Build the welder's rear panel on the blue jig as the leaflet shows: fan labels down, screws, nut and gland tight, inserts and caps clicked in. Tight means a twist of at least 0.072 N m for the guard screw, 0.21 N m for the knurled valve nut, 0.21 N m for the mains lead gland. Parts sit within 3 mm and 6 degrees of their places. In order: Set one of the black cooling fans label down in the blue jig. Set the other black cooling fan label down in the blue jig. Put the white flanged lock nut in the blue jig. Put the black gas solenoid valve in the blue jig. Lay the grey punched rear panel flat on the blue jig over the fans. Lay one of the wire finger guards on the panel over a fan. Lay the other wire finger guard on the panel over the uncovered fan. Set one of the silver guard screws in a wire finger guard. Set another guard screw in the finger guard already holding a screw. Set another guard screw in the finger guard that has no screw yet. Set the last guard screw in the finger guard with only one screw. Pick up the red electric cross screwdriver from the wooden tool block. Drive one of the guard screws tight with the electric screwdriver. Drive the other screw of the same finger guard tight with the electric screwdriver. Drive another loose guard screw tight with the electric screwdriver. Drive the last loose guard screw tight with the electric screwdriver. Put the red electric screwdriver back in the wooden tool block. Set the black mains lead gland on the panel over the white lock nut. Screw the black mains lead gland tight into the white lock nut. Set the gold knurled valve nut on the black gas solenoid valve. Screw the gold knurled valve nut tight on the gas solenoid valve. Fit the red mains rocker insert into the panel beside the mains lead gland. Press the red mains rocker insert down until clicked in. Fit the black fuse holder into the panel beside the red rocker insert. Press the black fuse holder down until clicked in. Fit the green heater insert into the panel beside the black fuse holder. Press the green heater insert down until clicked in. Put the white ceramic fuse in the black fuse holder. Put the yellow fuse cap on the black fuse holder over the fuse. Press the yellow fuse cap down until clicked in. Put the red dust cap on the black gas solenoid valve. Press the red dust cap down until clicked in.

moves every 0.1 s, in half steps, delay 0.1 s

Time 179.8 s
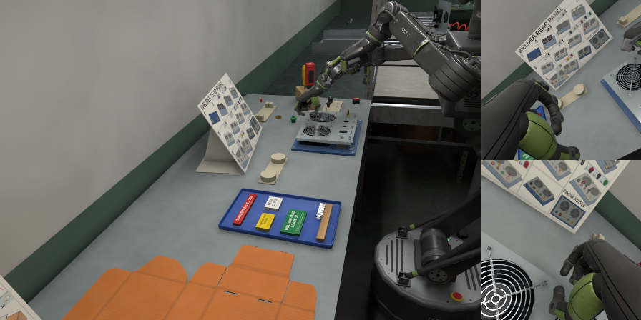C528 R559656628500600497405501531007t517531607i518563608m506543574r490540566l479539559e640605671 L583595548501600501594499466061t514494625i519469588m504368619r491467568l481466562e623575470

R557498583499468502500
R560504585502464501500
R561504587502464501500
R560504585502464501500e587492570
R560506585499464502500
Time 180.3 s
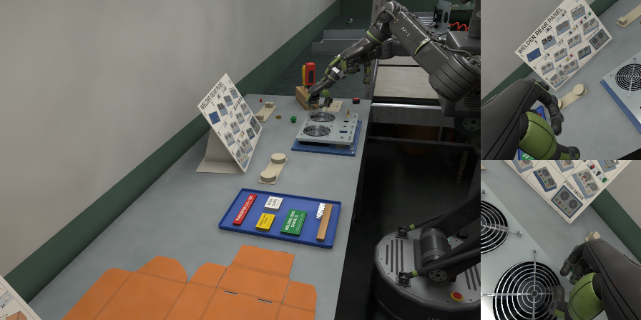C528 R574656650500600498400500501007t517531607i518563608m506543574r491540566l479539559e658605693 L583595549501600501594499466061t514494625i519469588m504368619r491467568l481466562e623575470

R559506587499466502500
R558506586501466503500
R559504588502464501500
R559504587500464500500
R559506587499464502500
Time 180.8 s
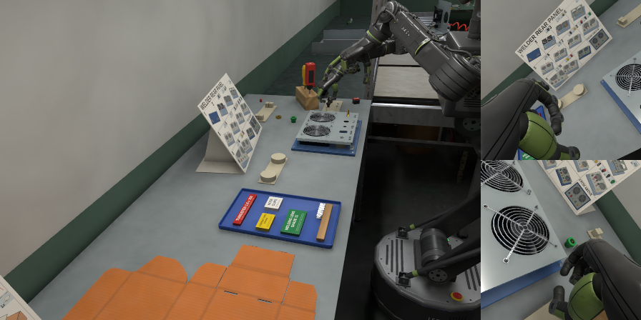C528 R590658673499600498405498469007t517531607i518563608m506543574r491540566l479539559e681604707 L583595549501600501594500466061t514494625i519469588m504368619r491467568l481466562e623575470

R558506584501464503500
R557510583501466503500
R552522574501468503500
R542534561500474500500e519506502
R527536537500484500500
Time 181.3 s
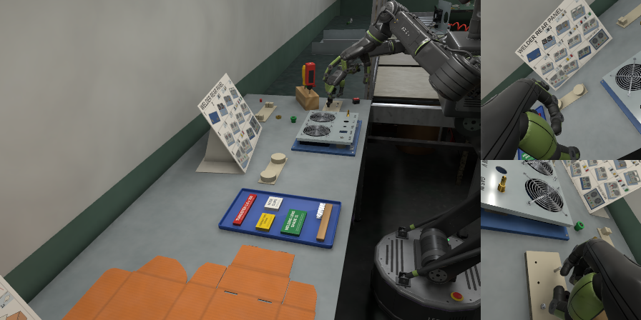C528 R604662695497600498419496442007t517531607i518563608m506543574r491540566l479539559e697606710 L583595549501600501594500466061t514494625i519469588m504368619r491467568l481466562e623575470

R511532514502492501500
R504520502
hold
hold
hold
hold
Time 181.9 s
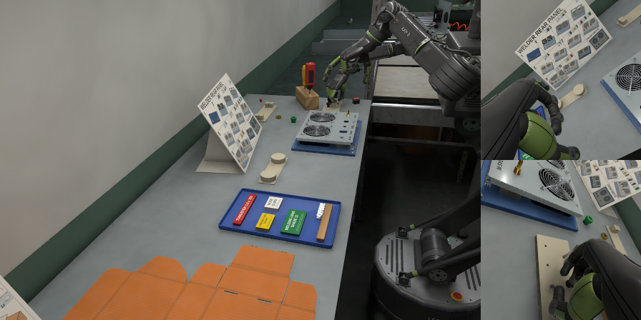C528 R607668698497600498422497437007t517531607i518563608m506543574r491540566l479539559e697607710 L583595549501600501594499466061t514494625i519469588m504368619r491467568l481466562e623575470

hold
R500498496
hold
hold
hold
R502512501
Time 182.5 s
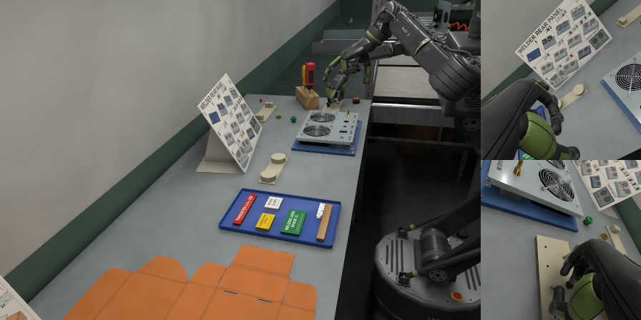C528 R607668698497600498422497437007t517531607i518563608m506543574r491540566l479539559e697607710 L583595549501600501594499466061t514494625i519469588m504368619r491467568l481466562e623575470

R501524503498498499500
R499528502
R499522502
R502512501
R503502499
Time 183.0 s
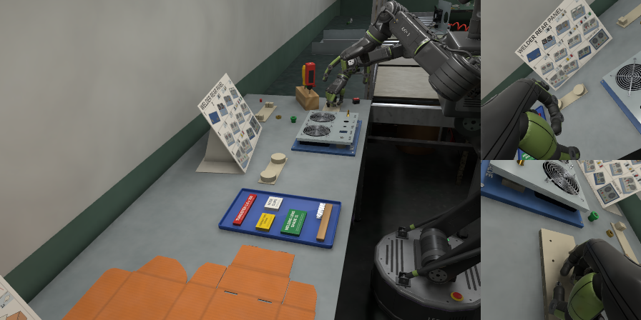C528 R606674698498600497423497437007t517531607i518563608m506543574r491540566l479539559e696610710 L583595549501600501594499466061t514494625i519469588m504368619r491467568l481466562e623575470

hold
hold
Rt500505500i500495500
hold
Ri500495500
Ri501495500
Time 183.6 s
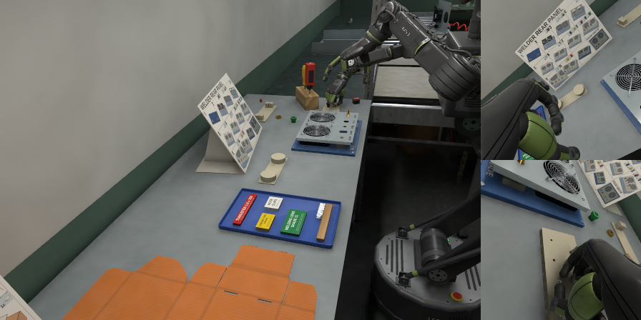C528 R606674698498600497423496437001t517535607i518559608m506543574r491540566l479539559e696610709 L583595549501600501594499466061t514494625i519469588m504368619r491467568l481466562e623575470

Rt501496500i501495500
Ri501495500
Rt500499499i500499499
Rt500503499i500499499m500500498r500500498l500500499
Ri500499499m500500497r500500497l500500498
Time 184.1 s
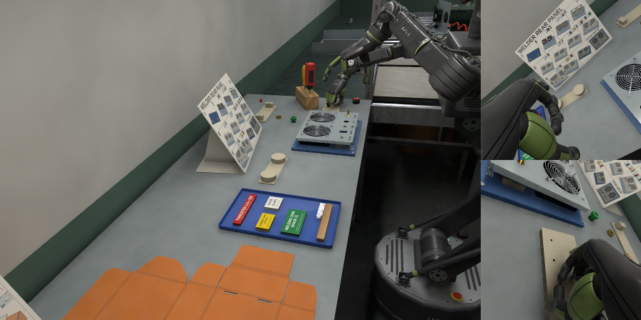C528 R606674698498600497423496437000t518533606i519554608m506543574r491540566l479539559e696610709 L583595549501600501594499466061t514494625i519469588m504368619r491467568l481466562e623575470

Rt500504500i500497500m500500501r500500501l500500501
Rt500501499i500498499m500500501r500500501l501500501
Rt500501499m500500499r499500500l501500500
Rr499500497l500500498
Rm500500497
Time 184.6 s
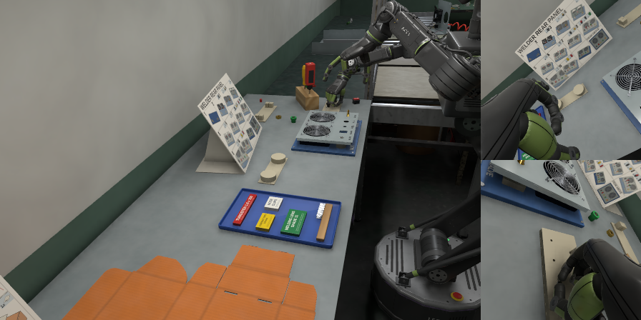C528 R606674698498600497423496437000t518535606i519554608m506543572r490540565l479539559e696610709 L583595549501600501594499466061t514494625i519469588m504368619r491467568l481466562e623575470

Rr500501498l500501498
hold
hold
R501496498
R501492498
R501490498
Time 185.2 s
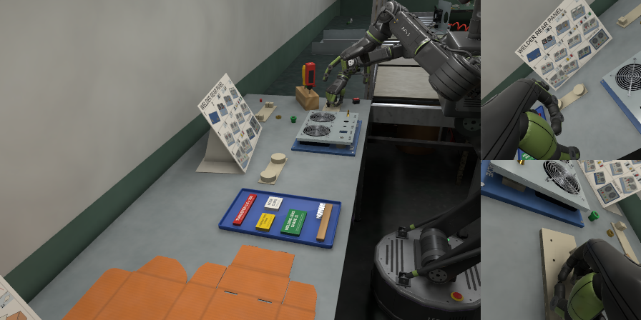C528 R606674698498600497423497437000t518535606i519554608m506543570r490541562l479540556e696610710 L583595549501600501594499466061t514494625i519469588m504368619r491467568l481466562e623575470

R502488501
hold
hold
hold
R501492498
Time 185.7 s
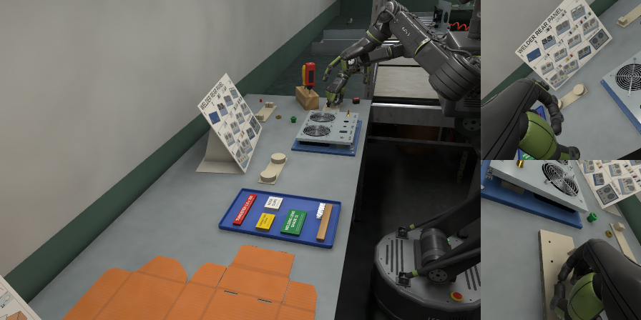C528 R606673698498600497423496437000t518535606i519554608m506543570r490541562l479540556e696609710 L583595549501600501594499466061t514494625i519469588m504368619r491467568l481466562e623575470

R501488498
R503486499
R503482499501500498500
R501470498
R498458495
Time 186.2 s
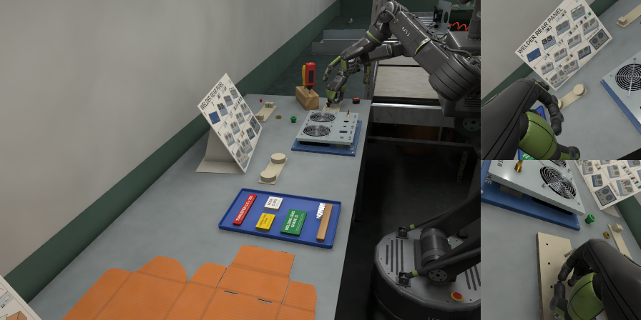C528 R606669698498600497423497437000t518535606i519554608m506543570r490541562l479540556e696608710 L583595549501600501594499466061t514494625i519469588m504368619r491467568l481466562e623575470

R485440480
R470430460
R450448436e455484493
R438474419e436488486
R435492411
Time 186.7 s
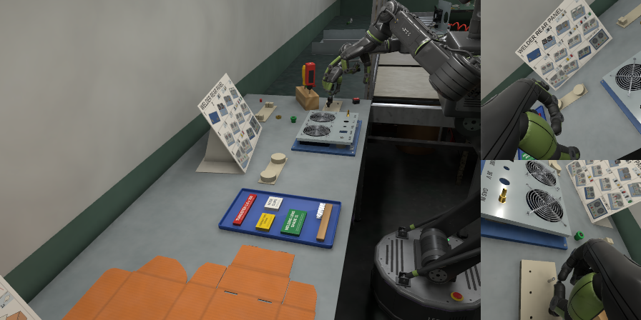C528 R598656688498600497423497437000t518535606i519554608m506543570r490541562l479540556e691604709 L583595549501600500594500466061t514494625i519469588m504368619r491467568l481466562e623575470

R439496406
R451496401
R463496397
R477496393
R488496391499500502500e457492478
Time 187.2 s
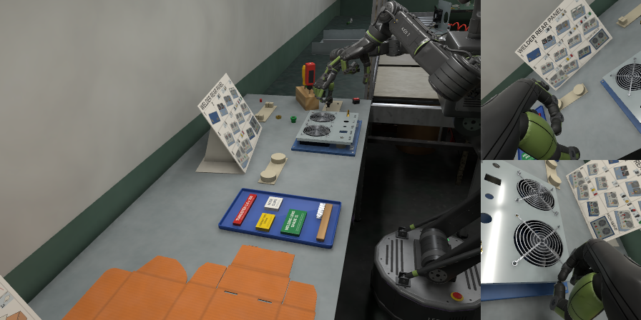C528 R584656662499600498423498437000t518535606i519554608m506543570r490541562l479540556e674605703 L583595549501600501594499466061t514494625i519469588m504368619r491467568l481466562e623575470

R499496392
R506498391
R511502395
R510504406499500502500
R508512433
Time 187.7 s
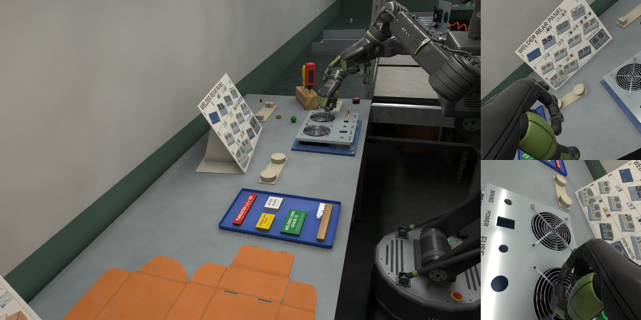C528 R583656634498600498423497437000t518535606i519554608m506543570r490541562l479540556e663603697 L583595548501600501594499466061t514494625i519469588m504368619r491467568l481466562e623575470

R507518461
R505512485
R503504497e498496499
hold
hold
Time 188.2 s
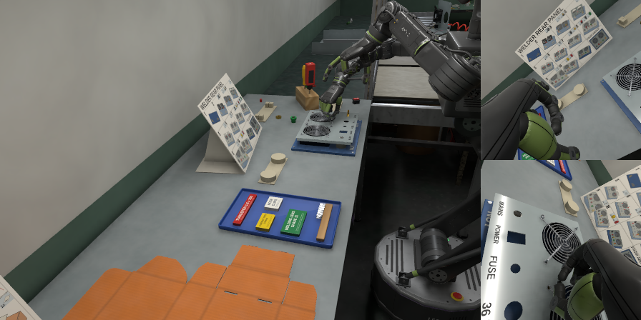C528 R584659626498600497423497437000t518535606i519554608m506543570r490541562l479540556e658605693 L583595549501600501594499466061t514494625i519469588m504368619r491467568l481466562e623575470

hold
hold
hold
R503498503
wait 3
R504502500496500498500
R505506498495500496500
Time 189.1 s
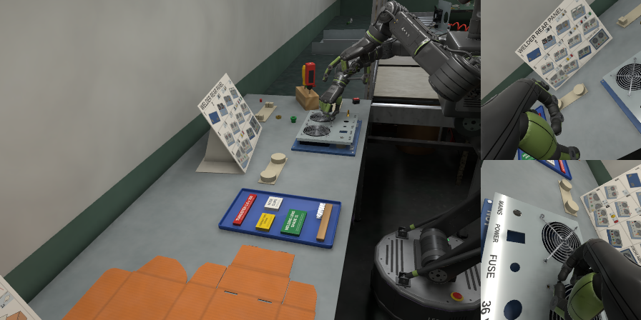C528 R584659626498600497423496437000t518535606i519554608m506543570r490541562l479540556e659604694 L583595548501600501594499466061t514494625i519469588m504368619r491467568l481466562e623575470

R505508498495500496500
R505508498495500496500
hold
hold
hold
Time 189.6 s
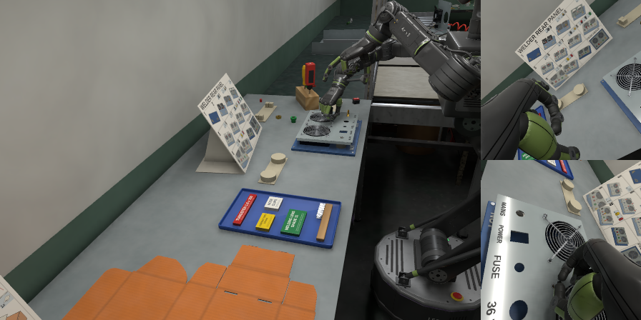C528 R585661626501600493422497437000t518535606i519554608m506543570r490541562l479540556e659606693 L583595548501600501594499466061t514494625i519469588m504368619r491467568l481466562e623575470

R502502501
R502504501
R504506502
R504504502
R502502501502500501500
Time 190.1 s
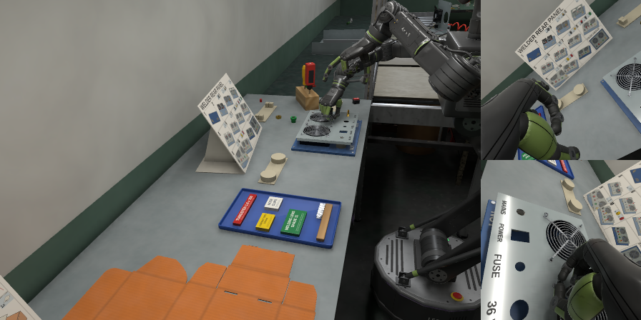C528 R585663626501600494422497437000t518535606i519554608m506543570r490541562l479540556e659607693 L583595548501600501594499466061t514494625i519469588m504368619r491467568l481466562e623575470

hold
hold
hold
R504498500
hold
R504502500
